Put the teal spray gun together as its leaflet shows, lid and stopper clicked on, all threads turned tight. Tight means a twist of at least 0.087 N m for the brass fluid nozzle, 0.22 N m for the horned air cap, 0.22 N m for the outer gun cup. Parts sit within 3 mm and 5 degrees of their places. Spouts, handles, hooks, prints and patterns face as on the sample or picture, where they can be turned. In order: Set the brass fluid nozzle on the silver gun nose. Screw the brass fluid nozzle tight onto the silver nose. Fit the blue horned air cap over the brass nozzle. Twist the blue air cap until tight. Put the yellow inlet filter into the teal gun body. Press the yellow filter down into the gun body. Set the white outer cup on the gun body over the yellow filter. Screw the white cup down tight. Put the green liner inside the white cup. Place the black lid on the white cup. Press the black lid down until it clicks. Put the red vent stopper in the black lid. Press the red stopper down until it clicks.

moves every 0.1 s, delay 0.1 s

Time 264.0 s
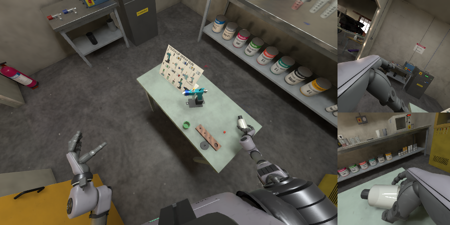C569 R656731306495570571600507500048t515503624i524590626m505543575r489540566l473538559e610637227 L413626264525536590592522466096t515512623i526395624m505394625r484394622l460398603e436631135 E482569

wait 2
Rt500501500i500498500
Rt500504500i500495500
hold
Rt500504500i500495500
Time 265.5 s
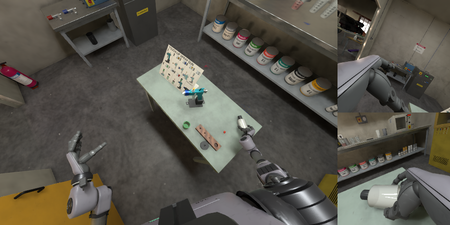C569 R656730306495570571600507500035t513511624i523579625m505544571r489540563l473538556e610637226 L413626264525536590592522466096t515512623i526395624m505394625r484394622l460398603e436631135 E482569

R499483499502501501500m500500497r500500497l500500498
R497476501505503504500m500500497r500500497l500500498
R489471504511506510500m500500497r500501497l500500498
R479467509517508516500
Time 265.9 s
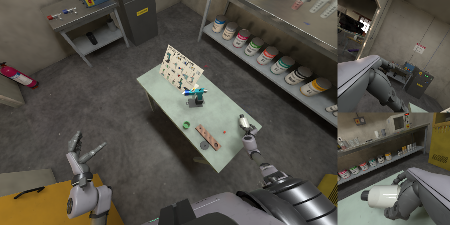C569 R654721307493564576599514496035t513511624i523579626m505544567r489540559l473538554e615633216 L413626264525536590592522466096t515512623i526395624m505394625r484394622l460398603e436631135 E482569

R471465513521511520500t505522497m500500497r500501498l500501498
R466465517522512523500
R463468518520513525500
R463469519519513526500m500501498r500501499l500501499
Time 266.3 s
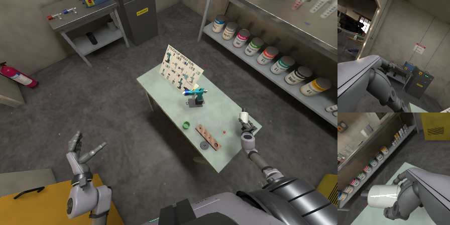C569 R639705314492535593587549489035t515511624i523579626m505544564r488541557l473538552e618629210 L413626264525536590592522466096t515512623i526395624m505394625r484394622l460398603e436631135 E482569

R464471518518513526500
R464472518517513526500
R464475518516513526500r500501499l500501499
R464475518516513527500
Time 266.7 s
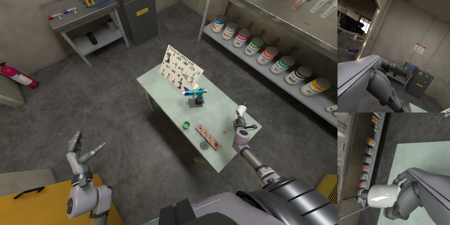C569 R622690323506506600553584491036t515511624i523579626m505545563r488543556l472540551e615632208 L413626264525536590592522466096t515512623i526395624m505394625r484394622l460398603e436631135 E482569

R465476518514513527500
R466477518513513528500
R465477518513513528500
R466477517512513528500
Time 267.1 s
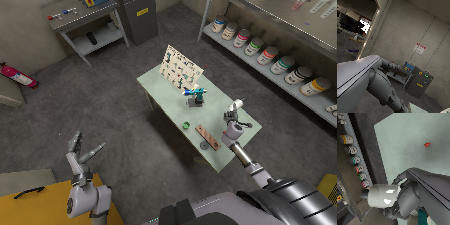C569 R609680330524494597517599501036t515511624i523579626m505545563r488543556l472540551e606638210 L413626264525536590592522466096t515512623i526395624m505394625r484394622l460398603e437631135 E482569

R466477517511512529500
R466477518511511530500
R466476519510511530500
R465476519509511530500
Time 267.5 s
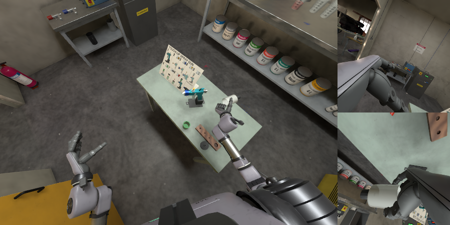C569 R593669338546496589469593521036t515511624i523579626m505545563r488543556l472540551e596644214 L413626264525536590592522466096t515512623i526395624m505394625r484394622l460398603e437631135 E482569

R464476519508510532500
R465476519507509532500
R465476519506508531500
R463475520505507532500
